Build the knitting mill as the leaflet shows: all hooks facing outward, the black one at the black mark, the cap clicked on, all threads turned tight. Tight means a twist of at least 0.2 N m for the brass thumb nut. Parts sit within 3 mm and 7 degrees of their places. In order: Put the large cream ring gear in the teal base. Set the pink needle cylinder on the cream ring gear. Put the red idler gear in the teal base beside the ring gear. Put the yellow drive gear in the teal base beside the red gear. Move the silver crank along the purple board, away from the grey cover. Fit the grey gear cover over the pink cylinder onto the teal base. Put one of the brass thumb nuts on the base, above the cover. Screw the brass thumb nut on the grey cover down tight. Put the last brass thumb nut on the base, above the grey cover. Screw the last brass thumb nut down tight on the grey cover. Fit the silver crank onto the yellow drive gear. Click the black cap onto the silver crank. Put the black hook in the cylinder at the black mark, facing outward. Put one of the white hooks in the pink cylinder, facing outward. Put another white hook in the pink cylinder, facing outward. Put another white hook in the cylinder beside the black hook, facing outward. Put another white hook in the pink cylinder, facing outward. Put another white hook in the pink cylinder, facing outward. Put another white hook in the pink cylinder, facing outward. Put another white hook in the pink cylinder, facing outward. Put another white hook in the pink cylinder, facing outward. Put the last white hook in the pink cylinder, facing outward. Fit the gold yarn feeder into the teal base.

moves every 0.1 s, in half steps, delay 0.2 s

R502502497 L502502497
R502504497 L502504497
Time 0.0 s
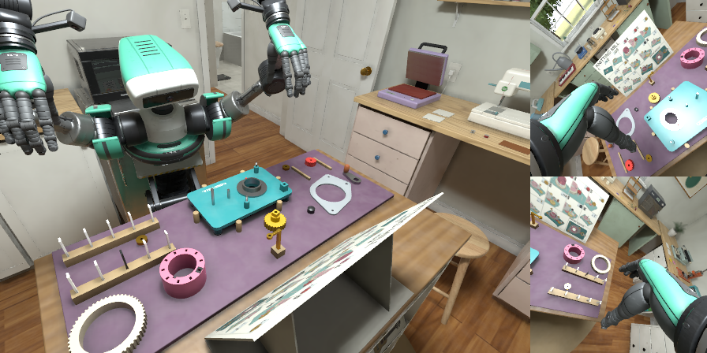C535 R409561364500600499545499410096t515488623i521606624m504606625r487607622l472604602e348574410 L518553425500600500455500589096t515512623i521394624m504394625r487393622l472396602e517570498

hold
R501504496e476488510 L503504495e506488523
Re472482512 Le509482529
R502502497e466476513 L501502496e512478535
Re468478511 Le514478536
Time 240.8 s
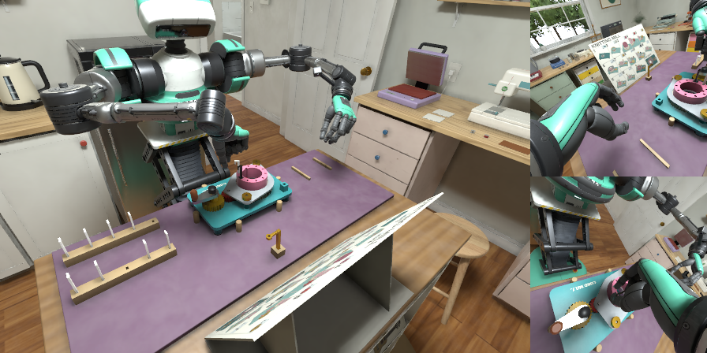C535 R482599402500600508524492597003t515534625i516560626m506543574r490540566l479539560e403564390 L557597443464588470478523595030t515476624i523431625m506430625r490460566l478461560e547565556

R447524411493538503500e412496501
R447526411495538504500e416494506
R447524411495538504500e419496508
R448526409496538502500e426498510
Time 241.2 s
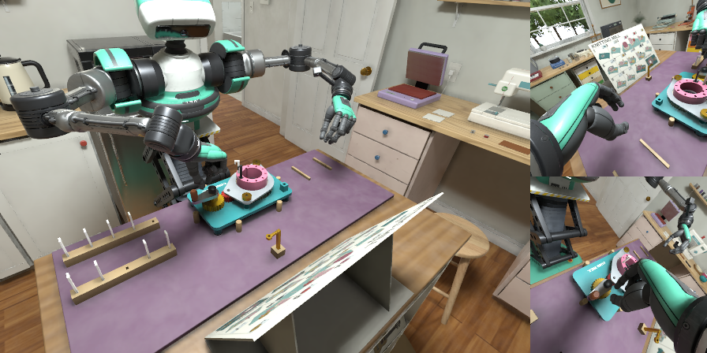C535 R471603384500600504549496587003t515534625i516560626m506544574r490540566l479539560e389566389 L557597443464588470478523595030t515476624i523431625m506430625r490460566l478461560e547565556

R452524414496536502500
R457522422496532502500
R467526439496524502500
R479528456496516502500
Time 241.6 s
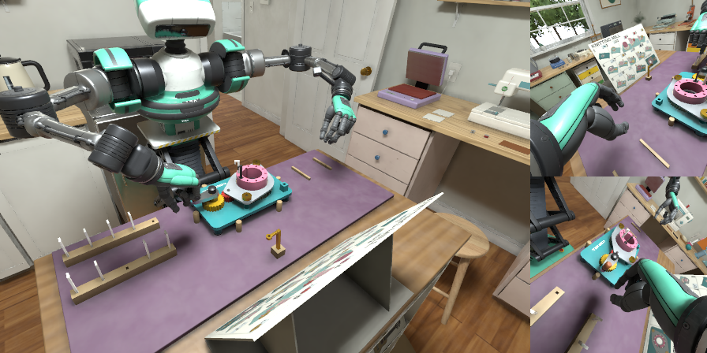C535 R460608368499600501570499572003t515534625i516560626m506544574r490540566l479539560e380566390 L557596443464588470478523595030t515476624i523431625m506430625r490460566l478461560e547565556

R493526475499508502500
R499522487499504502500
R502514494
hold
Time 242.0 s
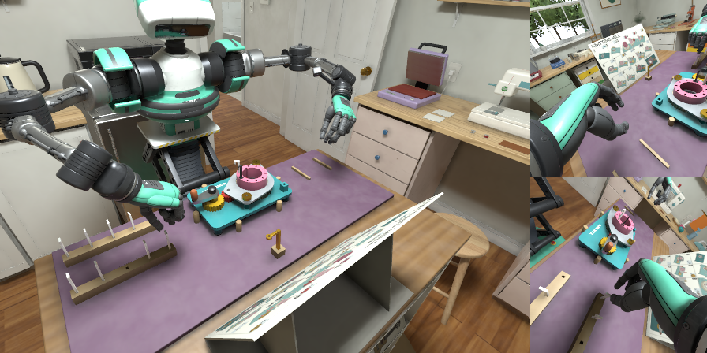C535 R454613359498600500579502562003t515534625i516560626m506544574r490540566l479539560e377568390 L557597443464588470478523595030t515476624i523431625m506430625r490460566l478461560e547565556

hold
hold
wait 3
R502508494501498498500
R500514493
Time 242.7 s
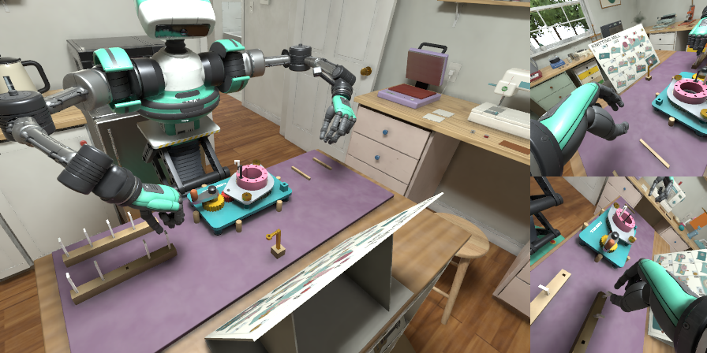C535 R454614359498600499579502561003t515534625i516560626m506544574r490540566l479539560e377568390 L557597443464588470478523595030t515476624i523431625m506430625r490460566l478461560e547565556

R498522492500498500500
R498526492500498500500
R499522494
R502514494
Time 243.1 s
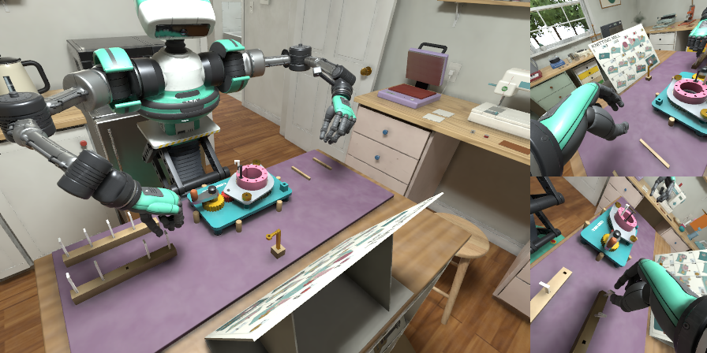C535 R453617358498600499578502562003t515534625i516560626m506544574r490540566l479539560e377569390 L557597443464588470478523595030t515476624i523431625m506430625r490460566l478461560e547565556

R503508495
hold
hold
hold
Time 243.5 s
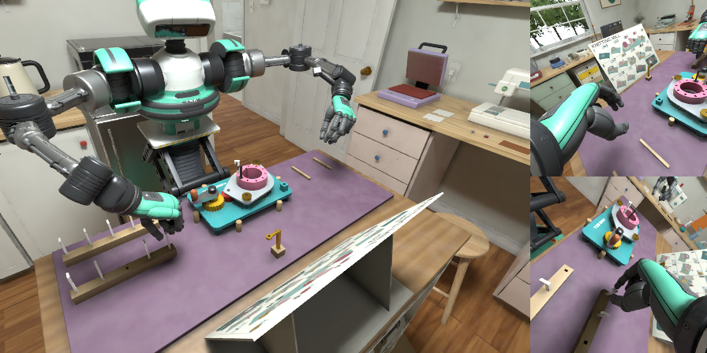C535 R453619358499600499578501563003t515534625i516560626m506544574r490540566l479539560e377570390 L557597443464588470478523595030t515476624i523431625m506430625r490460566l478461560e547565556

hold
hold
R502504494
hold
hold
R501504496
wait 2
Rt500506500i500493500
hold
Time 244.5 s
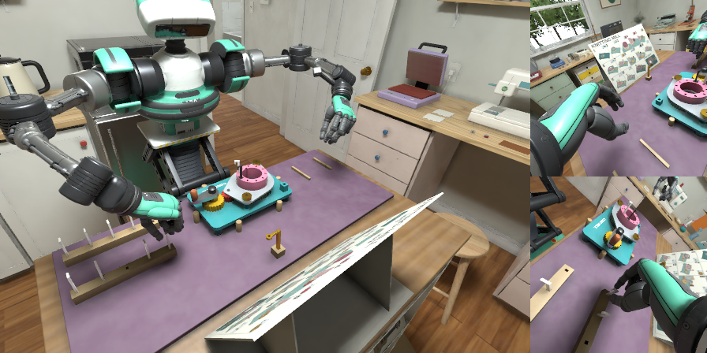C535 R453619358499600499578501563003t515534625i516560626m506544574r490540566l479539560e377570390 L557597443464588470478523595030t515476624i523431625m506430625r490460566l478461560e547565556

Rt500507499i501492499
Rt500505500i501495499
Rt500506498i501493498m500500499r500500499l500500499
Rt501508497i502490497m500500497r500500497l501500497
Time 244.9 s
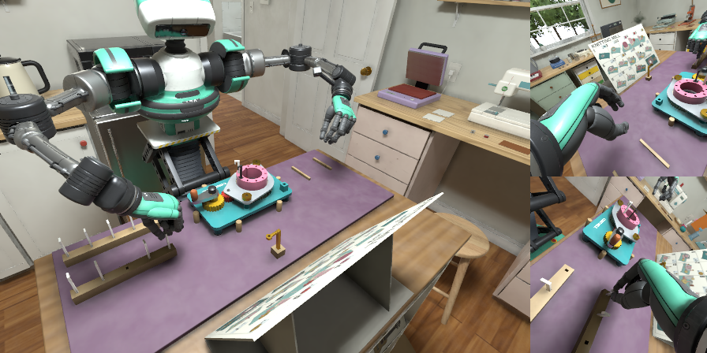C535 R453619358499600499578501563000t515538625i516555626m506544574r490540566l479539560e377570390 L557597443464588470478523595030t515476624i523431625m506430625r490460566l478461560e547565556

hold
Rt502509497i502489496m500500497r500500497
R502502494m500500497r500500497l500500497
R502500494i501490497m500500497
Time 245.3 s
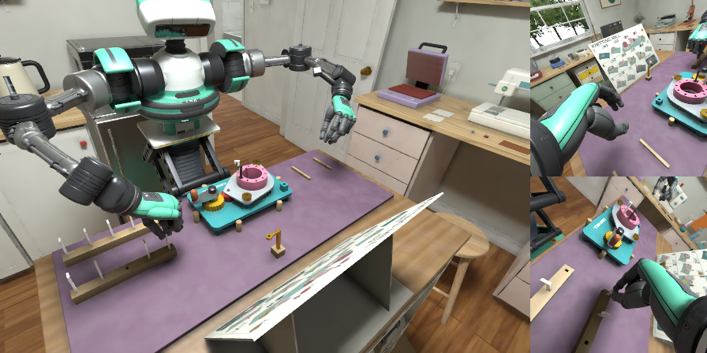C535 R453619358499600499578501563000t515539625i517554626m506544572r490540564l479539557e377570390 L557597443464588470478523595030t515476624i523431625m506430625r490460566l478461560e547565556

R502490494m500500497r500500497
R503478495m500500497r500500497l500501498
R505462496500504500500
R512454501501510498500t501510497m500500497r499501498e462472510
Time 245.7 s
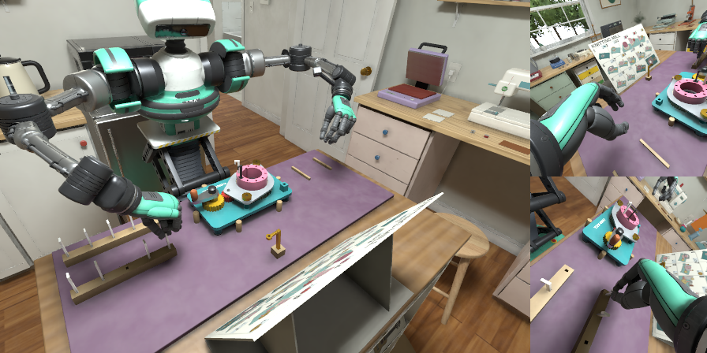C535 R453618358499600499578501563000t515539625i516553626m506544569r491540561l479539555e377570390 L557597443464588470478523595030t515476624i523431625m506430625r490460566l478461560e547565556

R523458513501530498500
R535472527501548498500m500501498l500501499
R542480534501562498500r500501499
R544482538501568498500
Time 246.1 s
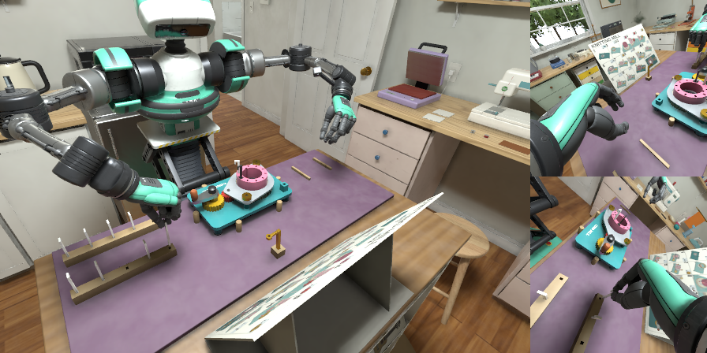C535 R455610360499600500583501556000t515538625i516553626m506544565r490541558l479540553e375567391 L557597443464588470478523595030t515476624i523431625m506430625r490460566l478461560e547565556

R548484540502570497500
R548486540502570497500
R548484540502570497500e468470515
R548484540502570497500
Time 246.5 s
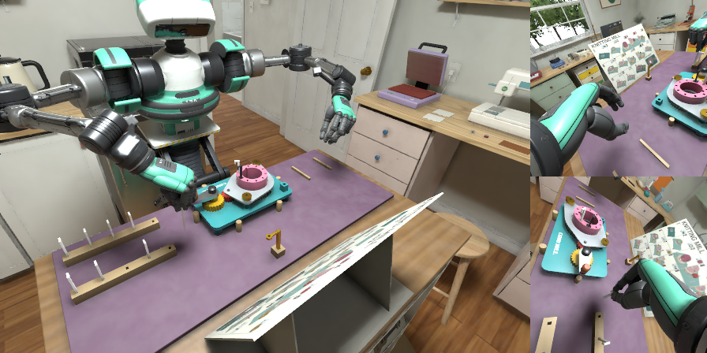C535 R463606368500600500599500513000t515538625i516553626m506545564r490542557l478541552e367565393 L557597443464588470478523595030t515476624i523431625m506430625r490460566l478461560e547565556

R548484540502570497500
R548488540503572499500
R549486538501572498500
R549484538501572498500
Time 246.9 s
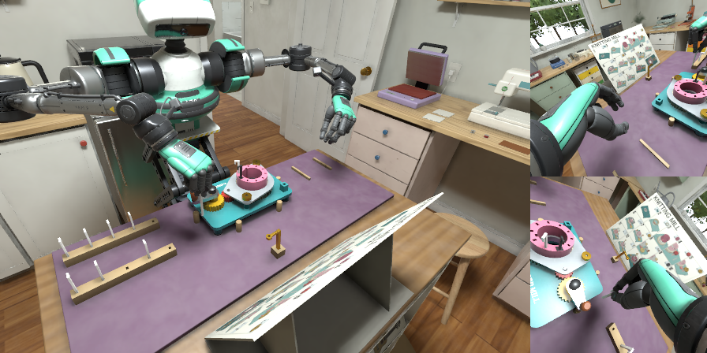C535 R473602376502600500594498466000t515538625i516553626m506545564r490542557l478541552e368559393 L557597443464588470478523595030t515476624i523431625m506430625r490460566l478461560e547565556

R548486540501570498500e569452499
R548486540500570500500
R548486540500572500500
R549484538500572500500
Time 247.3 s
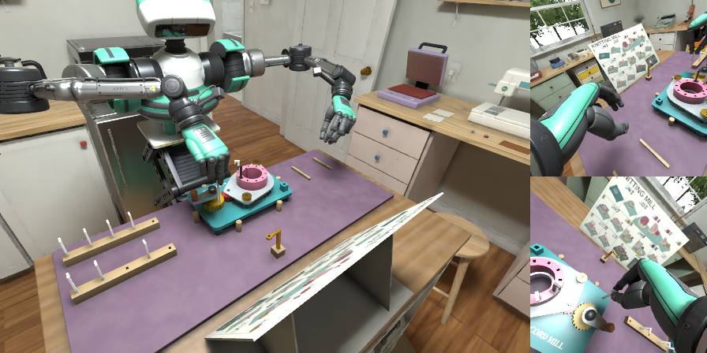C535 R482599384503600499567498425000t515538625i516553626m506545564r490542557l478541552e381553391 L557597443464588470478523595030t515476624i523431625m506430625r490460566l478461560e547565556

R549484538500572500500
R549486541500570500500e607460535
R549486541500570500500e606460546
R549488541500570500500e604452561
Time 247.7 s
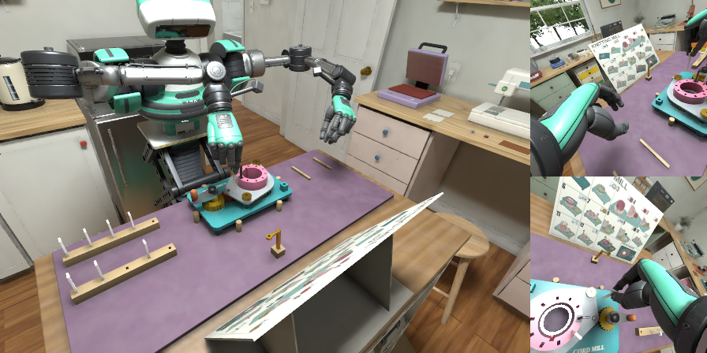C535 R491595392503600497523496403000t515538625i516553626m506545564r490542557l478541552e403546394 L557597443464588470478523595030t515476624i523431625m506430625r490460566l478461560e547565556

R549492541499572502500e598454572
R549494541499570502500e590452584
R544498535499562502500e578476573
R538502529500552500500e561504552
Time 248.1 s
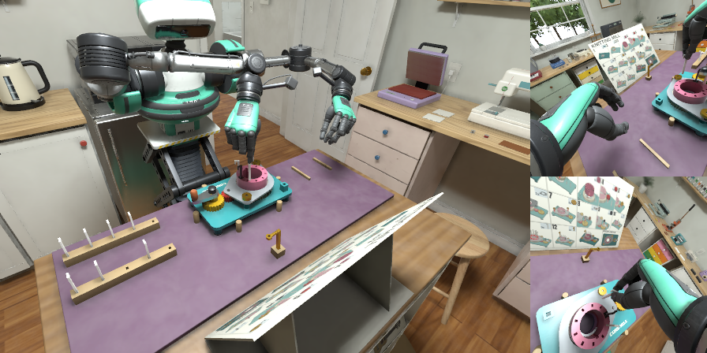C535 R500592401502600495474495403000t515538625i516553626m506545564r490542557l478541552e426540405 L557597443464588470478523595030t515476624i523431625m506430625r490460566l478461560e547565556

R530510520500538500500e539514532
R521518512500526500500e522508520
R513520502e506496509
R508520498e493496495
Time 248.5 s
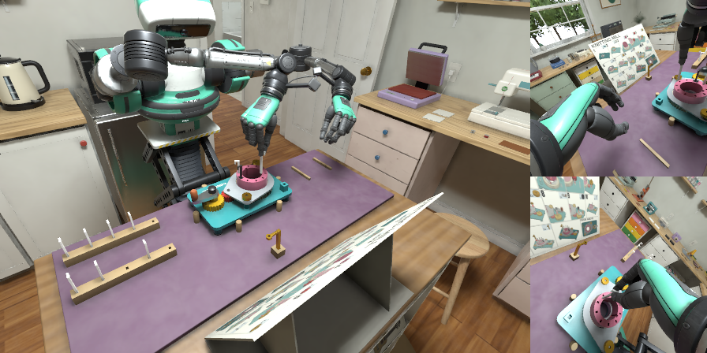C535 R507591408499600494441495420000t515538625i516553626m506545564r490542557l478541552e442542417 L557597443464588470478523595030t515476624i523431625m506430625r490460566l478461560e547565556

R504516498501500498500e488488492
Re487486491
hold
hold
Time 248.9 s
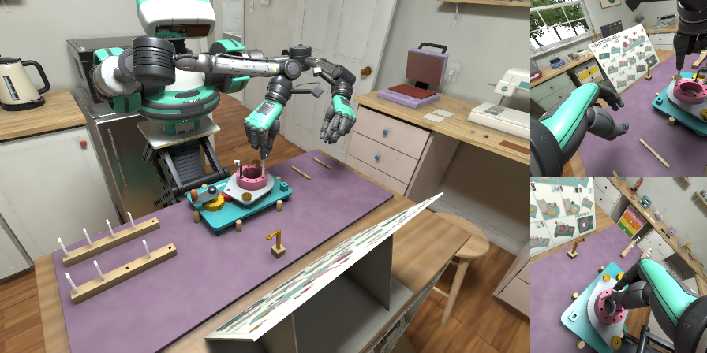C535 R508594409499600494436494423000t515538625i516553626m506545564r490542557l478541552e444544418 L557597443464588470478523595030t515476624i523431625m506430625r490460566l478461560e547565556

hold
hold
hold
hold
R506504499
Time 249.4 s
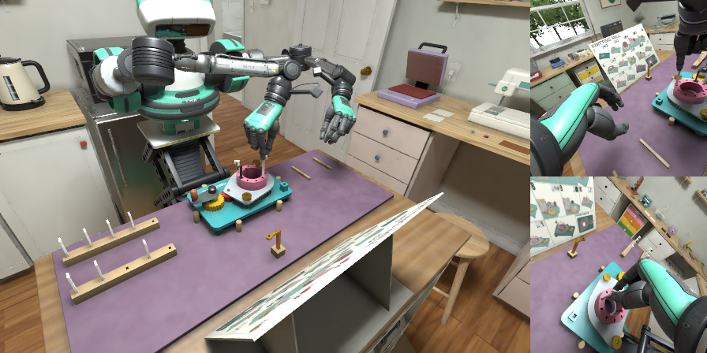C535 R508595409499600494436495423000t515538625i516553626m506545564r490542557l478541552e444544418 L557597443464588470478523595030t515476624i523431625m506430625r490460566l478461560e547565556

Rt502510497i501492497r500501500
hold
R507502497
hold
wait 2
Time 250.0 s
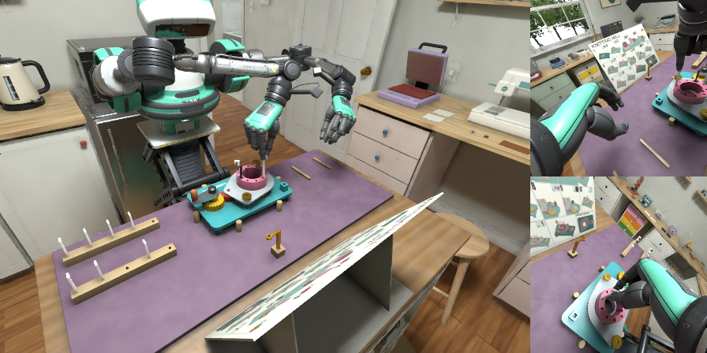C535 R508595409500600494436495423000t515539625i516553626m506545564r490543557l478541552e444544418 L557597443464588470478523595030t515476624i523431625m506430625r490460566l478461560e547565556

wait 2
R504506498501502506500
R507508497502502508500e499482512
R507510497503502507500e496480509
R506508499
R504508498
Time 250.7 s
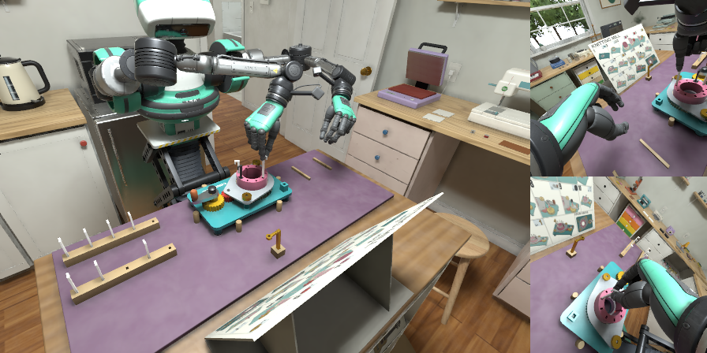C535 R508595409497600494436493424000t515539625i516553626m506545564r490543557l478541552e445544419 L557597443464588470478523595030t515476624i523431625m506430625r490460566l478461560e547565556

R504508498
R505510496
R507512497
R507512497
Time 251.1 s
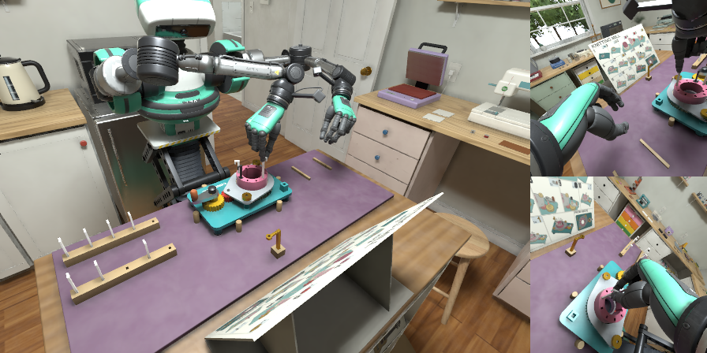C535 R508596409496600495436493424000t515539625i516553626m506545564r490543557l478541552e446544420 L557597443464588470478523595030t515476624i523431625m506430625r490460566l478461560e547565556

hold
hold
hold
R504510498
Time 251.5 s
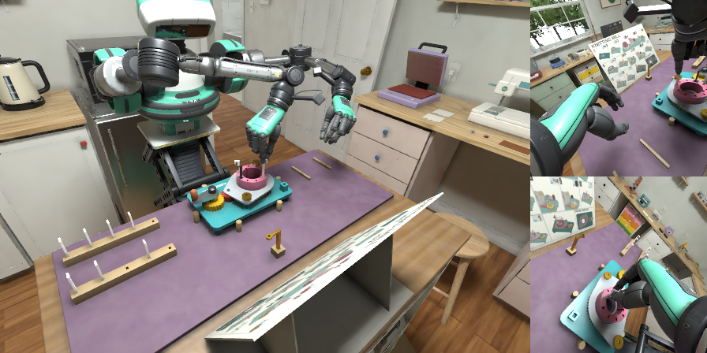C535 R508598409496600495436493424000t515539625i516553626m506545564r490543557l478541552e446545420 L557597443464588470478523595030t515476624i523431625m506430625r490460566l478461560e547565556

R504518498e489496488
R505528496e491506484
R505530496e492510483
R507526497
R506518499
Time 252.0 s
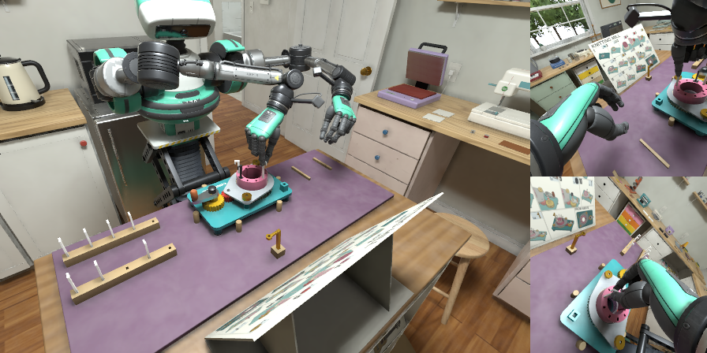C535 R508600409496600495436493424000t515539625i516553626m506545564r490543557l478541552e446547419 L557597443464588470478523595030t515476624i523431625m506430625r490460566l478461560e547565556

R506512499
hold
hold
Rt501505499i501495499
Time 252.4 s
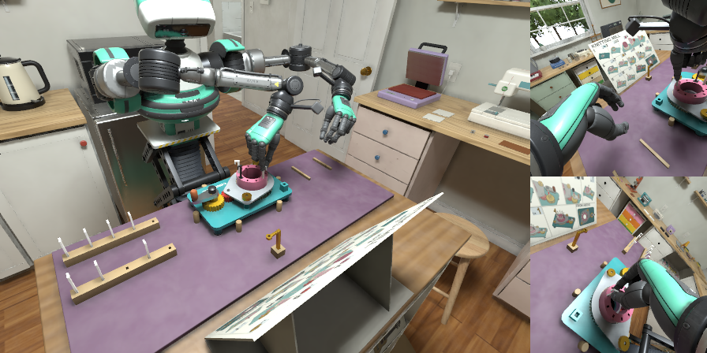C535 R508604409496600495436493424000t515539625i516553626m506545564r490543557l478541552e446550418 L557597443464588470478523595030t515476624i523431625m506430625r490460566l478461560e547565556

Rt500499500i500499500
Ri500501500
Rt500498500i500501500
Rt500498500i499503500
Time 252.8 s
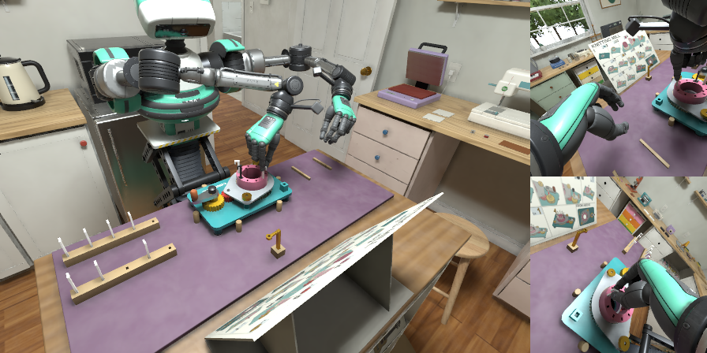C535 R508604409496600495436493424000t515539625i516554626m506545564r490543557l478541552e446550418 L557597443464588470478523595030t515476624i523431625m506430625r490460566l478461560e547565556

Rt500498500i499505500
Rt500495499i498512500m500499504r500500502l500499502
Ri498514499m500500506l500499504
Rt500498500i499506498m500500506r500497504l500499503
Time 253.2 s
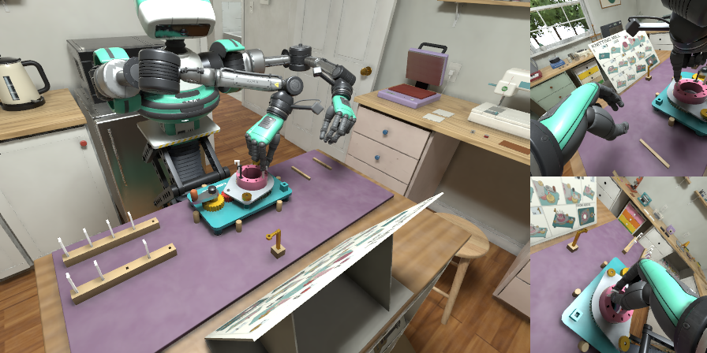C535 R508604409496600495436493424000t515536625i516553626m506545564r490543557l478541552e446550418 L557597443464588470478523595030t515476624i523431625m506430625r490460566l478461560e547565556

Rt500501500i500500499m500500502r500499503
R505496496i500496500m500500502l500500502
R504486498m500500502r500500502
R498474492i500498500r500500502e479460495
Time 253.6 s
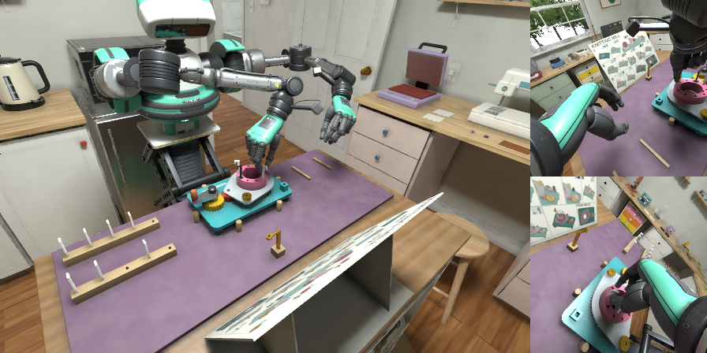C535 R508604409496600495436493424006t515532624i515563625m506544570r490541561l478540555e446550418 L557597443464588470478523595030t515476624i523431625m506430625r490460566l478461560e547565556

R486466481502502501500m500500502r500500502l501500502e469452489
R467472463502504501500r500500502e452448474
R446490444503506499500r500500502e433440464
R431510431503506499500m500499501l500500501e418436461
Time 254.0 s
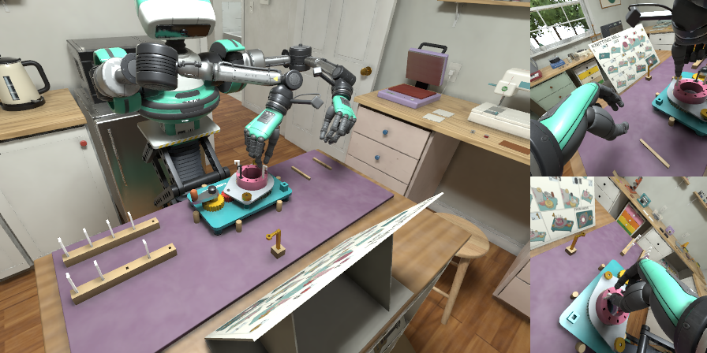C535 R507599408496600495435493424003t515534624i516560625m506544572r490541563l478540557e445546418 L557597443464588470478523595030t515476624i523431625m506430625r490460566l478461560e547565556

R421518424503508499500r500499501e412444459
R418520422503510499500e406464453
R417520419503510499500e402476452
R420520419503508499500e403482458
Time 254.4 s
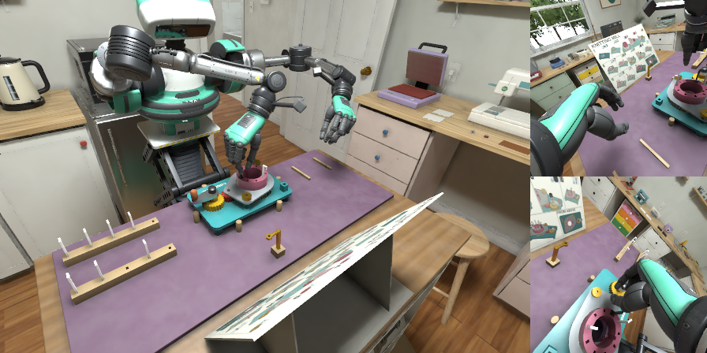C535 R493599396496600496432495427003t515534624i516560625m506544574r490541565l478540559e433538410 L557597443464588470478523595030t515476624i523431625m506430625r490460566l478461560e547565556

R419522420503508499500e404486463
R419522420501508498500e403490468
R419522420501508498500e402492474
R420522419501508498500
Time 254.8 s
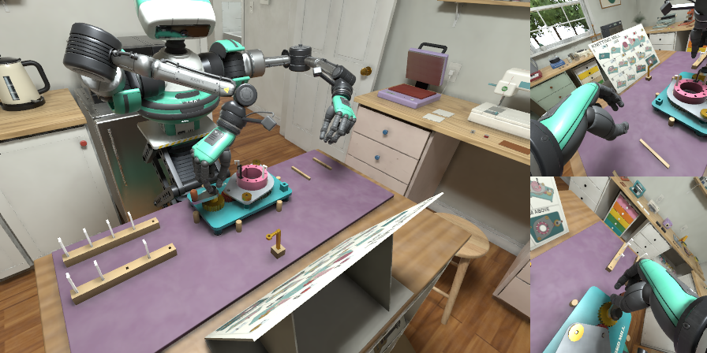C535 R476602380497600498428497431003t515534624i516560625m506543574r490540566l478540559e417538401 L557597443464588470478523595030t515476624i523431625m506430625r490460566l478461560e547565556

R420522419503508499500
R421520421503508499500
R426522427501508498500
R440522439501506498500
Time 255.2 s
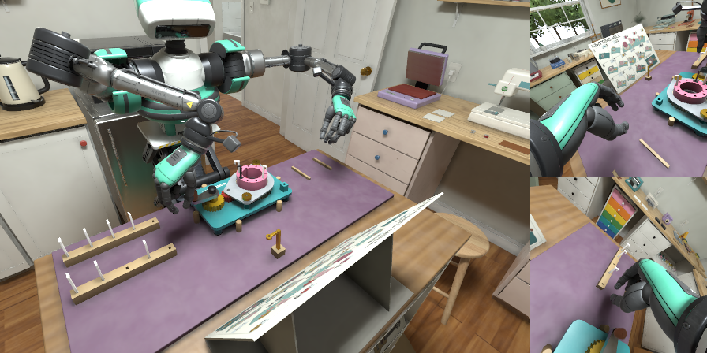C535 R459606365499600500424499435003t515534624i516560625m506543574r490540566l478540559e402540396 L557597443464588470478523595030t515476624i523431625m506430625r490460566l478461560e547565556

R457526453500504500500
R474528470500504500500
R490526483
R500518493
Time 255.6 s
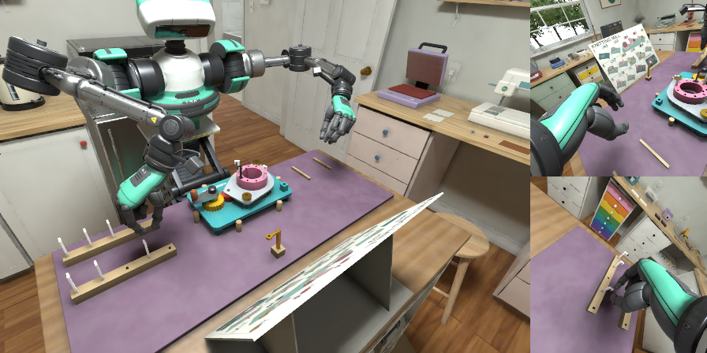C535 R446610353500600501422500438003t515534624i516560625m506543574r490540566l478540559e392543394 L557596443464588470478523595030t515476624i523431625m506430625r490460566l478461560e547565556

hold
hold
hold
hold
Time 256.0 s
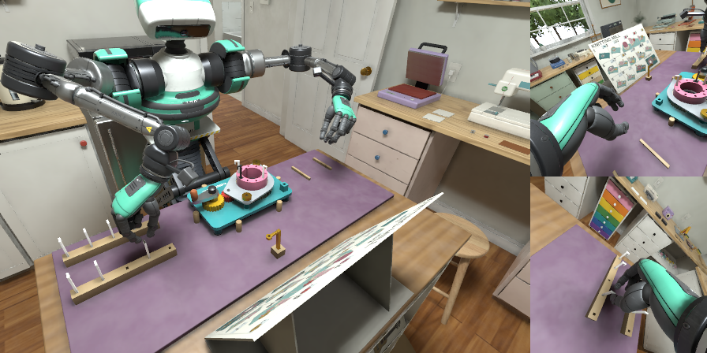C535 R444614351500600501421500439003t515534624i516560625m506543574r490540566l478540559e391545393 L557597443464588470478523595030t515476624i523431625m506430625r490460566l478461560e547565556

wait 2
R502510494
R502516494
R502522494501500503500
R503524495
R503522495
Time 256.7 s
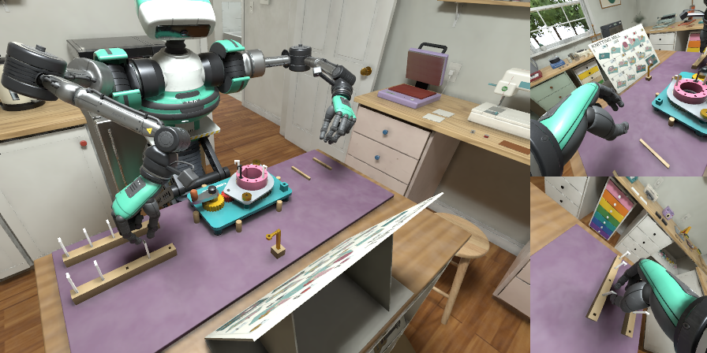C535 R444615351500600501421500439003t515534624i516560625m506543574r490540566l478540559e391546393 L557597443464588470478523595030t515476624i523431625m506430625r490460566l478461560e547565556

R503516495
hold
hold
hold
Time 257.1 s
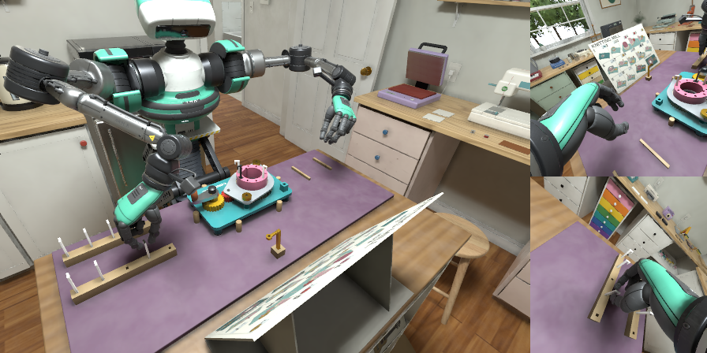C535 R444618351499600501421499439003t515534624i516560625m506543574r490540566l478540559e392547392 L557597443464588470478523595030t515476624i523431625m506430625r490460566l478461560e547565556

R502504497t500505500i500495500
hold
hold
Rt500504500i501495500
Rt500504500i501495500
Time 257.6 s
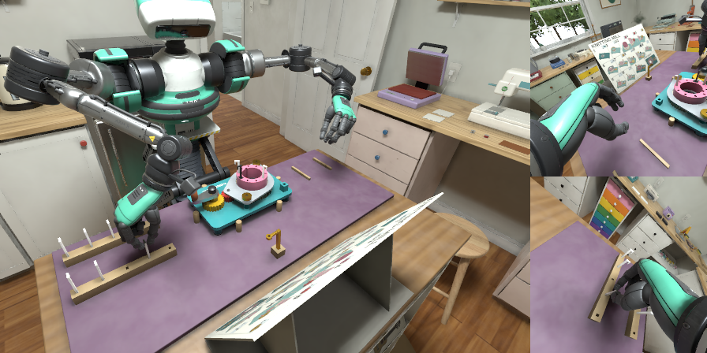C535 R444619351499600501421499439000t515538624i516556626m506543574r490540566l478540559e392547392 L557597443464588470478523595030t515476624i523431625m506430625r490460566l478461560e547565556

Rt501502499i501497499
Rt501507497i501493496m500500498r500501498l501500498
Ri501494497m500500497r500500497
Rt501511497i501492497m500500497l501500497
